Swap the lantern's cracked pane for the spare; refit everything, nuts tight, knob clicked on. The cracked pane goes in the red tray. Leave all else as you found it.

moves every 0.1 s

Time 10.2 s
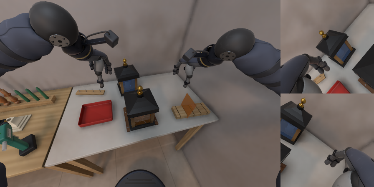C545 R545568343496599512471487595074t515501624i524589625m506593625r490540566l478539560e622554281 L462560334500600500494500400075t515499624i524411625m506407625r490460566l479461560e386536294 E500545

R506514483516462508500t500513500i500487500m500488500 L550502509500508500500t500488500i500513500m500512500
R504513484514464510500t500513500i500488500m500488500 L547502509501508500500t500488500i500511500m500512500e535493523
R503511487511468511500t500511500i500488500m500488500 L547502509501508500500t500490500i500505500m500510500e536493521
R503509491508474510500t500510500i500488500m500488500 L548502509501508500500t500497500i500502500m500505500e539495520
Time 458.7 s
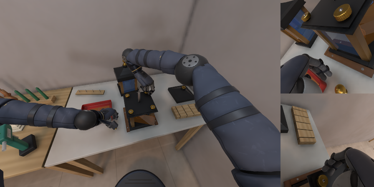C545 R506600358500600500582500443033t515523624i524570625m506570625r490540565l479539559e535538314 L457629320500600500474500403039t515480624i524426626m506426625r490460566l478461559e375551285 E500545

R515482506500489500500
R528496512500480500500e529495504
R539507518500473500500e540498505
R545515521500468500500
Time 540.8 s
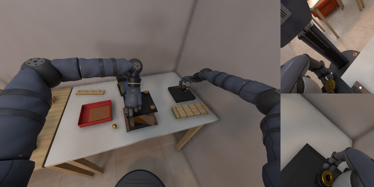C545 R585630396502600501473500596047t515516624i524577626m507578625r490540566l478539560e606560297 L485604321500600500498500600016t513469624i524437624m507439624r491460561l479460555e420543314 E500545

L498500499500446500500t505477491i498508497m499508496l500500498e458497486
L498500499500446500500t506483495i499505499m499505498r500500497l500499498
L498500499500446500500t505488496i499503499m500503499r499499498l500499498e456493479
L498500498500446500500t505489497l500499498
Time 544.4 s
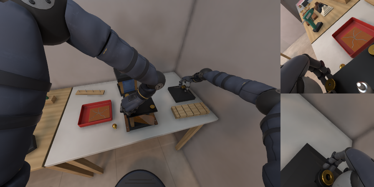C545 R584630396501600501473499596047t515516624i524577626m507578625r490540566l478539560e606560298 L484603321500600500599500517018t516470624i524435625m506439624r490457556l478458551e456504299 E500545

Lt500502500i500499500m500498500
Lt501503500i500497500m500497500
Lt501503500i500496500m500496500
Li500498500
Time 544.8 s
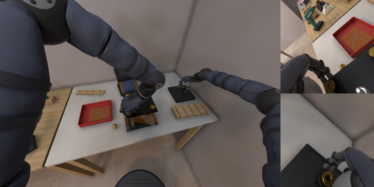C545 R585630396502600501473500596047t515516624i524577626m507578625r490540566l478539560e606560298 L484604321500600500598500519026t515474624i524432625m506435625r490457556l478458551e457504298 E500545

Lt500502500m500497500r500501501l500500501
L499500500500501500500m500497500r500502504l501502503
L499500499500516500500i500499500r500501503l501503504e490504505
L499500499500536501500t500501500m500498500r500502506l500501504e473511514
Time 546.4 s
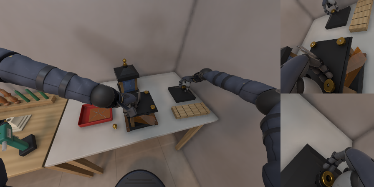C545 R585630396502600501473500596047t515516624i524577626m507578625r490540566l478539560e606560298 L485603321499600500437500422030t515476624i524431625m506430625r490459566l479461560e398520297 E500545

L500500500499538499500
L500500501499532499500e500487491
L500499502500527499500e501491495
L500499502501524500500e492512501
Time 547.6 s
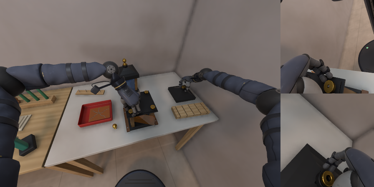C545 R585630396502600501473500596047t515516624i524577626m507578625r490540566l478539560e606560298 L484603321500600500424500565030t515476624i524431625m506430625r490459566l479461560e396544304 E500545

L500501500500553500500
L501500500500553501500e544504521
L501500500500553501500
L500500501501553501500t500499500e543497514
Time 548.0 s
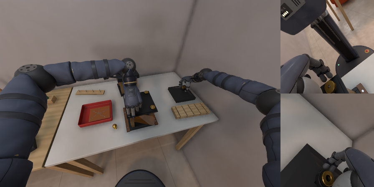C545 R585630396502600501473500596047t515516624i524577626m507578625r490540566l478539560e606560298 L484603321501600500481501598030t515476624i524431625m506430625r490459566l479461560e414547313 E500545

L500501500501553501500t500495500i500504500m500504500
L500500500502553502500e538483506
L500500501501538502500t500496500e529482503
L500500501501517502500t500499499i500499500m500499500
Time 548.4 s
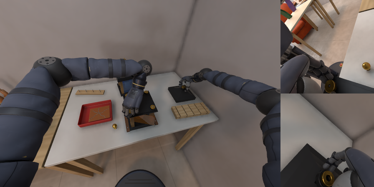C545 R584630396502600501473500596047t515516624i524577626m507578625r490540566l478539560e606560298 L484603321500600499551501586023t515473624i524434625m506434625r490459566l479461560e428543316 E500545

L499500500t501485495i499505498m500505498r500500498l500500499
Lt503467486i498515495m499515494r500500497l500500497
L498500500501499500500t507453473i497524491m499523489
L499500499501484500500t508453473i497522491r500500497l501500497
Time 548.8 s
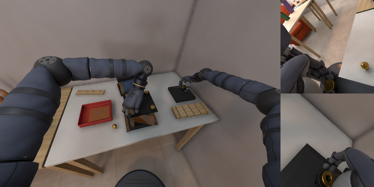C545 R585630396502600501473500596047t515516624i524577626m507578625r490540566l478539560e606560297 L485603321500600500549500587016t514469623i525438624m506438623r490459563l479461557e429542315 E500545

L499500499501464500500i496523491m500520490r500500497l501499497e477501496
L498500499500451500500t507457476i496521492m499519491
L498500499500447500500t506462481i496518494m497516493r499500497l500500498e462498490
L498500500500446500500t507467486i496512496m495513495l500500498
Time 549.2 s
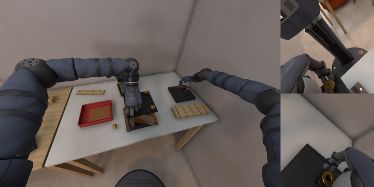C545 R585630396502600501473500596047t515516624i524577626m507578625r490540566l478539560e606560297 L485603321500600500482500598016t512469623i524438625m507437624r490460560l479460554e418543313 E500545

L499500499500446500500t508475491i497508497m498509496r500499497l500500498e456496483
L500501499500446499500t507483495i499505498m499506498r500499497l500499498
L500501499501446499500t505489497i499503499m500503499l500499498e457490476
L499501498501446500500t503492498i499502499m500501500r500499498
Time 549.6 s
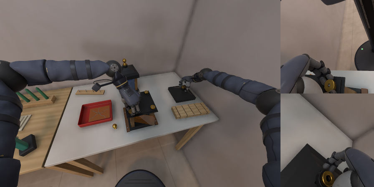C545 R585630396502600501473500596047t515516624i524577626m507578625r490540566l478539560e606560298 L485603321499600501418499558018t516470624i523436625m506437624r490459557l478459551e400540305 E500545

L499500498500446500500t502491498i499503499l500499499e469477474
L500500499500451499500t503484495i499507498m500505498r500498500l500499500
L500501499500458499500t504475491i499512497m500510496e491466481
L500501499500463499500t504470488i498514495m500512495
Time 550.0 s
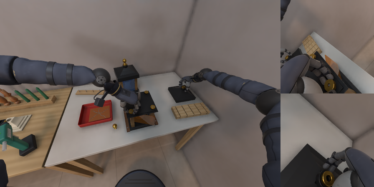C545 R585630396502600501473500596047t515516624i524577626m507578625r490540566l478539560e606560298 L484603322499600500400499494017t516469624i524436625m506437624r490457557l478458551e392529296 E500545

L501500499500471499500i498515495m500513495e514455488
L501500498500480499500m500512495r499500499
L501500499500486500500t504473489i498513496m500511496
L501501499500488500500t504475491i498511497m499509497e530461492
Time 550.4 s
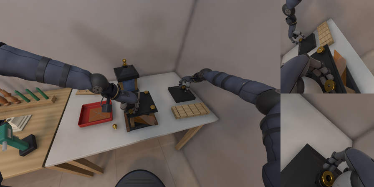C545 R585630396502600501473500596047t515516624i524577626m507578625r490540566l478539560e606560298 L484604321500600500406500467017t515469624i524437625m506438624r490457556l478458551e397514292 E500545

L501501499501488500500t504479492i498509497m499508497e536459490
L500500499501488500500t504482494i498508498m500506498e530469491
L501501498499488500500t503486496i499506498m500504498
L500501499499488500500t503487497i499505499m500504499
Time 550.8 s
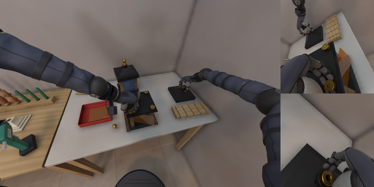C545 R585630396502600501473500596047t515516624i524577626m507578625r490540566l478539560e606560298 L484603321500600500412500453018t515470624i524437625m506437624r489457556l478458551e407502289 E500545

L500501499500488500500t503488497m500504499
L500501499500479500500t503486496
L500501499500467500500t503487496
L501501500500458499500e504519516
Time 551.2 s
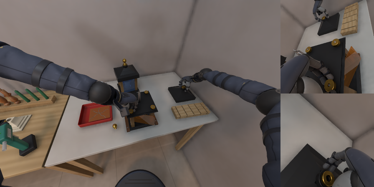C545 R585630396502600501473500596047t515516624i524577626m507578625r490540566l478539560e606560298 L484603321499600500431499428018t516469624i524436625m506437625r489457556l478458551e400512293 E500545

L501501500500452499500
L501501500500448500500i499507498m500505498e543497521
L501501500500447500500t501486496
L501501500501447501500t501485496i499508498m500505498e556494517
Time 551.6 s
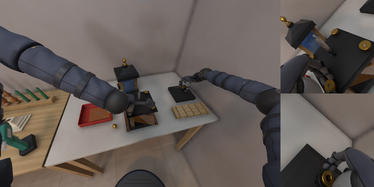C545 R585629396502600501473500596047t515516624i524577626m507578625r490540566l478539560e606560298 L484603321501600500506500400018t516470624i524436625m506437624r489457556l478458551e414512301 E500545

L501501501501446500500t502484495e551504517
L500501501500446500500e538521521
L500501501500446500500t503485496i499506498
L499501501500447500500e532513510
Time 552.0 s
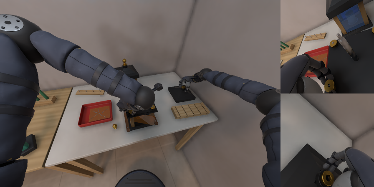C545 R585630396502600501473500596047t515516624i524577626m507578625r490540566l478539560e606560298 L485603321501600500574500433018t515470624i524437625m506437624r489457556l478458551e431518308 E500545

L500501500500447501500t502487496m500504499
L500501500500449501500i499505498e529496499
L499502499500455501500e543464479
L499501500500461500500t502485496i498507498m500505498e553451465
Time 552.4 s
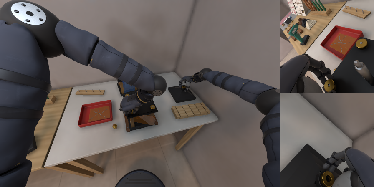C545 R585630396502600501473500596047t515516624i524577626m507578625r490540566l478539560e606560297 L485603321499600500600501496018t516470624i524437625m506438624r489457556l478458551e445513306 E500545

L499500500501467500500t501489497i499505499m500503499e546464468
L499500501501481499500t500497500i500501500m500501500
L498500501t499501500i500499500m500499500
L498500501t499503500i500498500m500497500e502498498
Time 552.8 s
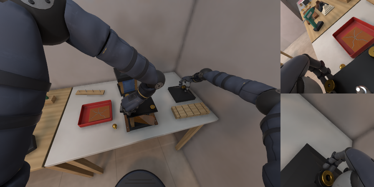C545 R585630396502600501473500596047t515516624i524577626m507578625r490540566l478539560e606560298 L485603321500600500598500519021t515472625i524435625m506437625r489457556l478458551e457504298 E500545

Lt500503500i500496500m500496500
Lt500502500i500497500m500496500
hold
L499500500500499500500t500502500i500499500m500498500r500501502l500501501
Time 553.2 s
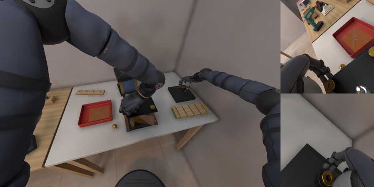C545 R585630396502600501473500596047t515516624i524577626m507578625r490540566l478539560e606560298 L484603321500600500598500519027t515474624i524432625m506433625r489457556l478458551e457504298 E500545

Li500499500r500500504l500500503
Lm500498501r500501504l500501503
L500500500500507500500i500499500r500502506l501502506e496501502
L500500500500527500500e481507509
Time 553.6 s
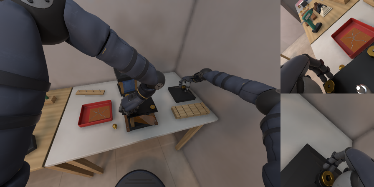C545 R585630396502600501473500596047t515516624i524577626m507578625r490540566l478539560e606560298 L484603321500600500599500511030t515476624i524431625m506430625r490459562l478461556e456504298 E500545

L500500500500544500500r500500503l500500503e466514516
L499500500500552500500r500500502l501500502e463513515
L499500500500553500500r500500502e459517514
L500500499501553500500e454522514
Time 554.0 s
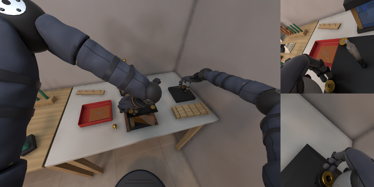C545 R585630396502600501473500596047t515516624i524577626m507578625r490540566l478539560e606560298 L484603321500600499580500440030t515476624i524431625m506430626r490459565l479461559e441510304 E500545

L501500500501553500500e447527512
L500500501501553500500
L499500500500552500500
L500500499500553500500
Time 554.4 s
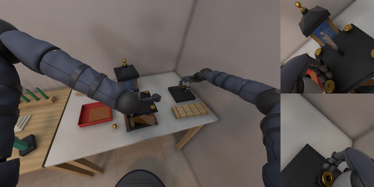C545 R585630396502600501473500596047t515516624i524577626m507578625r490540566l478539560e606560298 L484603321499600500514500401030t515476624i524431625m506430626r490459566l479461559e420517305 E500545

L500500499500553499500e445506481
L499500500500553499500
L499499501500551500500
L499500501500545500500e470502481
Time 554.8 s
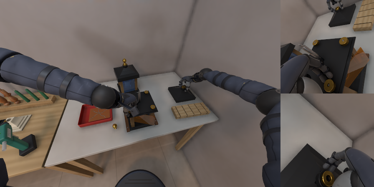C545 R585630396502600501473500596047t515516624i524577626m507578625r490540566l478539560e606560298 L484603321499600500442500418030t515476624i524431625m506430626r490459566l479461559e399520297 E500545

L500500501499539499500
L501500500499534499500
L501499501500529499500
L500499502500525499500e498499498
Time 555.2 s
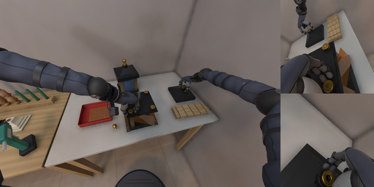C545 R585630396502600501473500596047t515516624i524577626m507578625r490540566l478539560e606560298 L484603321500600500411500454030t515476624i524431625m506430626r490459566l479461559e394517293 E500545

L499500502500524500500e489520503
L500500501500525500500e483539507
L499500500500530500500e483554510
L499500500500536500500e490559513
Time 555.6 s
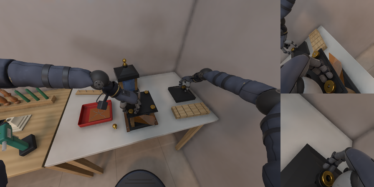C545 R585630396502600501473500596047t515516624i524577626m507578625r490540566l478539560e606560298 L485603321499600500401499486030t515476624i524431625m506430626r490459566l479461559e389531295 E500545

L499501500500540500500e500556515
L500501500500546500500
L501500500500551500500
L501499500500553500500e537511525
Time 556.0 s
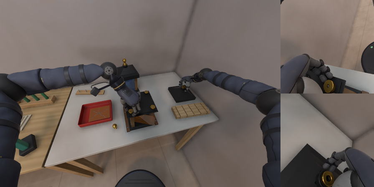C545 R585630396502600501473500596047t515516624i524577626m507578625r490540566l478539560e606560298 L484603321500600500418500558030t515476624i524431625m506430626r490459566l479461559e394549303 E500545

L501500500500554500500
L501500500500554500500e545504523
L501500500501553501500t500495500i500504500m500505500
L500500500501553501500e544497516
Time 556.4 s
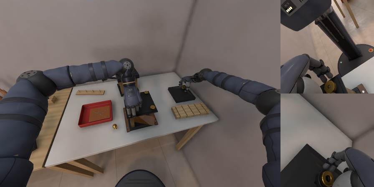C545 R585630396502600501473500596047t515516624i524577626m507578625r490540566l478539560e606560298 L484604321501600500473501596029t515475624i524431625m506431626r490459566l479461559e411552312 E500545

L500501501501549502500t500495500i500504500m500505500
L501500501501530502500t500498499i499499500m500501499
L501500500501511501500t500486496i499504499m500505497r500500499l500500499
Lt502473490i498511497m500511495r500500497l500500497
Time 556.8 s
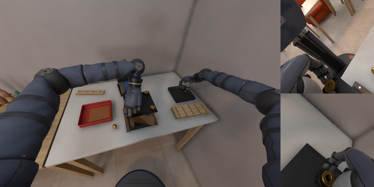C545 R585630396502600501473500596047t515516624i524577626m507578625r490540566l478539560e606560298 L484604321501600500519500598020t515471624i523435625m506437624r490459565l479461559e421552315 E500545

Lt503470488i498514496m500513495
L499500499501495501500t505463483i498516494m499516493r500500497
L499500499501476501500t505462481i498517493m499517492r500500497l501499498e482497495
L498500499501457500500t505462481i498519493m500517492l501499498
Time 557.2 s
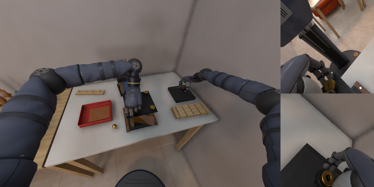C545 R584630396501600501473500596047t515516624i524577626m507578625r490540566l478539560e605560297 L484603321500600500497500600016t515469623i524436624m505440623r490459561l479460556e419551314 E500545

L498499499500447500500t505467486i497516495m501512495r500499497l501499498e459498486
L498499498500446500500t505472489i497513496m500510496l500500498
L498500498500446500500t506479493i497509497m499507497r500499497l500500498
L498500498500445500500t506484495i498506498m500505498l500500498e455492475
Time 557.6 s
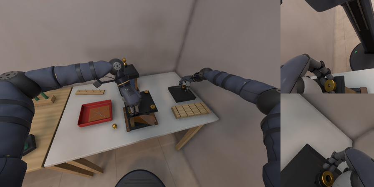C545 R585629396502600501473500596047t515516624i524577626m507578625r490540566l478539560e606559297 L485603321500600500428500569017t514470624i524437625m505439624r490459558l479460553e402550307 E500545

L499500498500445500500t505488497i499504499m501503499r500499497l500499498
L499500498501447500500t504491498i499503499m501502500
L499500498501453499500t504493499m500501500r500499499l500499499e476476478
L500500498500458499500t504490498i499504499m500503499
